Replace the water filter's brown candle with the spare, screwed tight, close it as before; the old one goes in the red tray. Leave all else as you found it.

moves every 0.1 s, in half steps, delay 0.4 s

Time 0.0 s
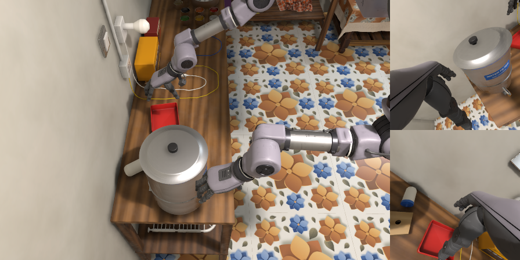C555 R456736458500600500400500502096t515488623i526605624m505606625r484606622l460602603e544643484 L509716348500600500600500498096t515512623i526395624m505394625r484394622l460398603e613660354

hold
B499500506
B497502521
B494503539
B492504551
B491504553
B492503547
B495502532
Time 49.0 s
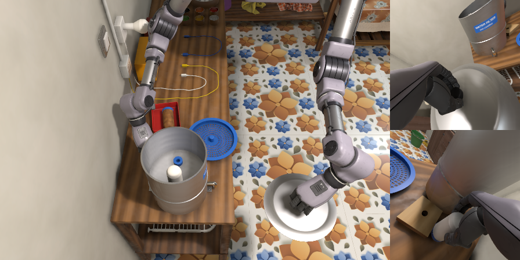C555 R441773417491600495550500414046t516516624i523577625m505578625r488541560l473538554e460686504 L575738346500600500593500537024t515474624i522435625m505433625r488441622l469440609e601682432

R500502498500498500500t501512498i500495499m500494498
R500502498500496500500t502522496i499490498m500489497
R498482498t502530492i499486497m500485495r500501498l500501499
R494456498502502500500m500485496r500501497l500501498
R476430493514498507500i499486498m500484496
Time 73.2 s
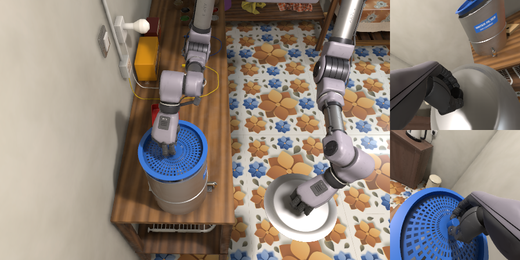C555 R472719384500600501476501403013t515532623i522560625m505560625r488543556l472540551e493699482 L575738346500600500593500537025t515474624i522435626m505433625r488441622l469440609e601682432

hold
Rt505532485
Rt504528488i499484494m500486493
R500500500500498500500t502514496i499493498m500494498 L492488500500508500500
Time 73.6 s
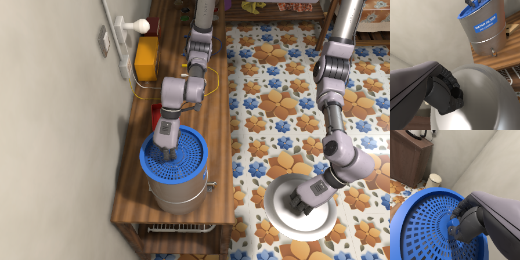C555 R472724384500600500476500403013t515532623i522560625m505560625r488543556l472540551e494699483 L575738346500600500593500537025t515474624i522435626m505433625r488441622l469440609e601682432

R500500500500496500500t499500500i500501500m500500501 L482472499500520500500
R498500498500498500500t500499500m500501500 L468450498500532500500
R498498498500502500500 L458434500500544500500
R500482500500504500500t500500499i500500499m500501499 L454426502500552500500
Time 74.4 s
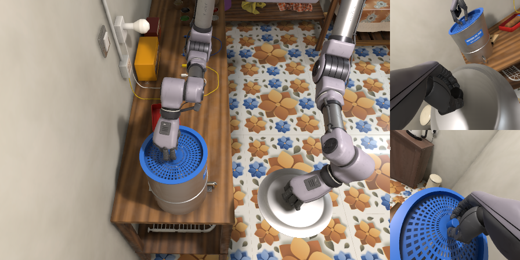C555 R472723385500600500476500403018t515529624i522562625m505562625r488543556l472540551e494699483 L566725347500600500600500505025t515474624i522435626m505433625r488441622l469440609e596674424

R546492544t500489500i501511500m500511500r500499505l500499505 L476456505502528500500
R529498529t500491500i501509500m500508500r500499505l500499504 L486476503500516500500
R511500513m500505500r500499504l500499504
Rr500499503
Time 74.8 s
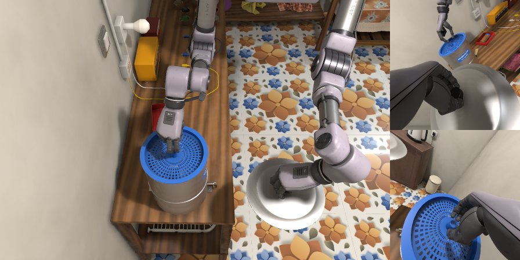C555 R478715390500600500475500403034t515522624i523571625m505572625r488542560l473539554e501700485 L557710348500600500595500470025t515474624i522435625m505433625r488441622l469440609e590661416

Rr500499502
R500500500
hold
hold
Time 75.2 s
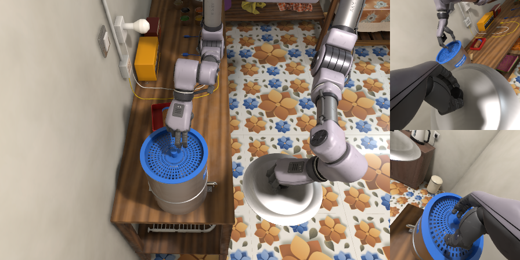C555 R482715394500600500475500403051t515514624i524580625m505580625r489541565l473538559e507701488 L555707348500600500593500463025t515474624i522435625m505433625r488441622l469440609e589658414

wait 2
B500500499
B499499491
B498497477
L498500502 B497495462
B496494450
B495493440
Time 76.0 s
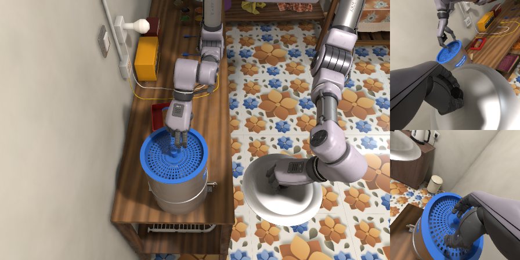C555 R481715395500600500475500403052t515513624i524580625m505580625r489540566l473538559e506701489 L554707348500600500593500463025t515474624i522435625m505433625r488441622l469440609e588658414

B494492432
B493491428
B493492428
B494492427
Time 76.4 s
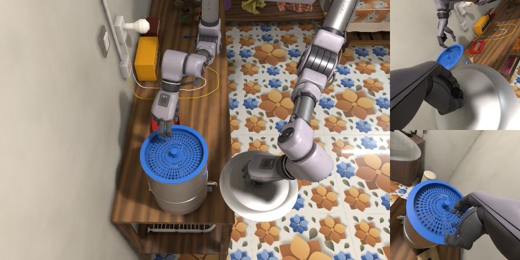C555 R465715410500600500461500408052t515513624i524580625m505580625r489540566l473538559e503701499 L531707353500600500587500450025t515474624i522435625m505433625r488441622l469440609e574658414

B494492432
B495493440
B496494449
B497495463
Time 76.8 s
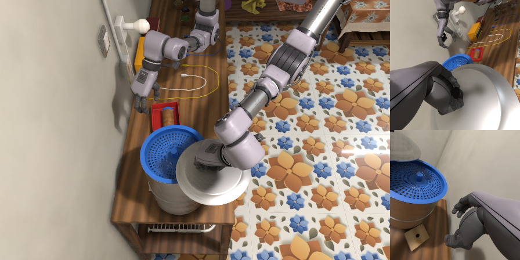C555 R445715437500600500442500418052t515513624i524580625m505580625r489540566l473538559e502701516 L497708368501600500574500432025t515474624i522435625m505433625r488441622l469440609e552658417

B498497476
hold
hold
hold
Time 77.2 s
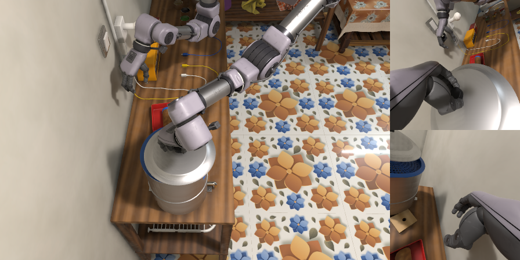C555 R434715459500600500430500429052t515513624i524580625m505580625r489540566l473538559e503701528 L475707382500600500562499422025t515474624i522435625m505433625r488441622l469440609e537658422

hold
hold
L498516506
L498532510
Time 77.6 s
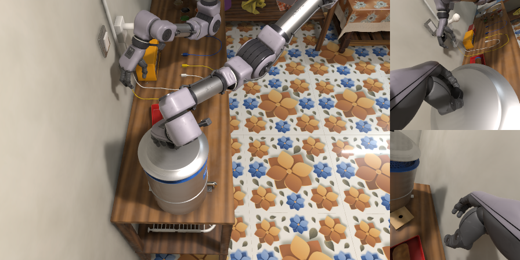C555 R434715460500600500429500430052t515513624i524580625m505580625r489540566l473538559e503701529 L473707383500600500561500421025t515474624i522435625m505433625r488441622l469440609e536658423

L498534510
L498524504
L500516500
L500514500
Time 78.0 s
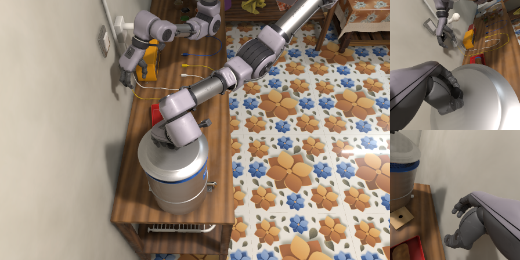C555 R434715461500600500429500430052t515513624i524580625m505580625r489540566l473538559e503701529 L473711385500600500561500421025t515474624i522435625m505433625r488441622l469440609e536659423

L500508500
hold
Lt502473491i500513496m499514494
hold
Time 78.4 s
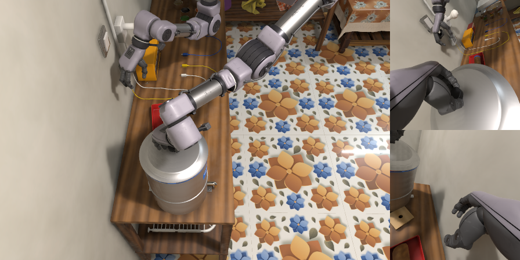C555 R434715461500600500429500430052t515513624i524580625m505580625r489540566l473538559e503701529 L472716385500600500561500421025t515474624i522435625m505433625r488441622l469440609e536659423

L500502500t501480494i500510497m499511496
L500502500500498500500t501493499i500503499m500504499
L500502500500496500500t500501500i500499500m500499500
L502502500500500500500r500499500l500499500
L502498500i500499500m500499500r500498500l500498500
L500480500500502500500t501500500i500499500
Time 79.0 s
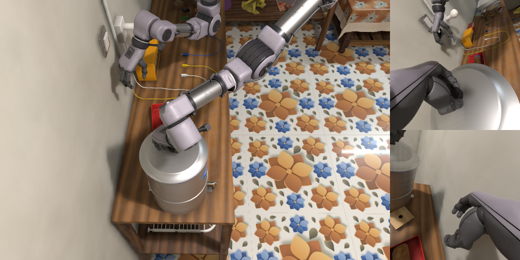C555 R434715461500600500429500430052t515513624i524580625m505580625r489540566l473538559e503701529 L472716385500600500561500421025t515474624i522435625m505433625r488441622l469440609e536659423

L500456500t501502500i500497500m500497500r500496500l499496500
L498428500t501507500i501494500m500494500r499492500l498492500
L498414502t500508500i501491500m500491500r499487500l497488500
L500426500t500509500i501490500m500490500r498483500l497488500
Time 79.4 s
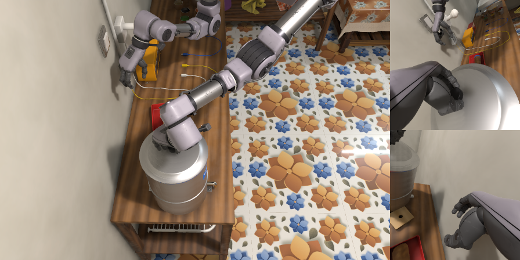C555 R434715461500600500429500430052t515513624i524580625m505580625r489540566l473538559e503701529 L472714385500600500561500421029t515476624i522433625m505431626r488440622l469439609e536659424

L500448500t500509500i501489500m500489500r499485500l497487500
L500474500t500510500i501489500m500489500r499487500l497486500
L500490500t500508500i501491500m500492500r499490500l498490500
Lm500496500
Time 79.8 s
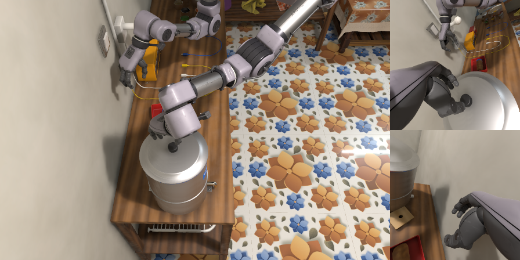C555 R433715461500600500429500430052t515513624i524580625m505580625r489540566l473538559e503701529 L472698385500600499561500421045t515484624i523424626m505422626r487427622l467427609e535658425

Lr500497500
Ll500499500
hold
Ll500499500
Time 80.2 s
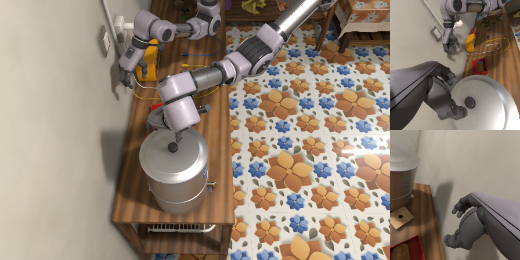C555 R434715461500600500429500430052t515513624i524580625m505580625r489540566l473538559e503701529 L472695385500600500561500421066t515493625i524412626m505412626r486412622l464413610e534658424

hold
hold
hold
hold
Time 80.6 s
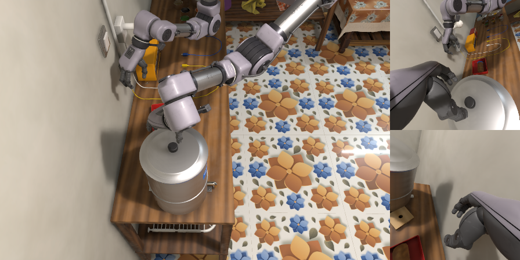C555 R434715461500600500429500430052t515513624i524580625m505580625r489540566l473538559e503701529 L472695385500600500561500421067t515494624i524412626m505412626r486412622l463412609e534658424

hold
hold
hold
hold
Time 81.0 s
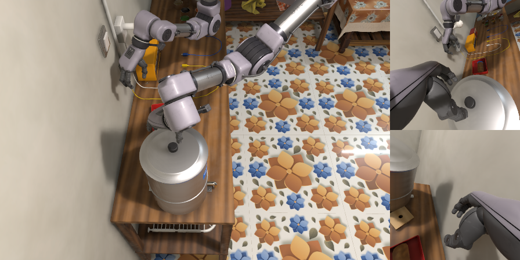C555 R434715461500600500429500430052t515513624i524580625m505580625r489540566l473538559e503701529 L472695385500600500561500421067t515494624i524412626m505412626r486412622l463412609e534658424

done
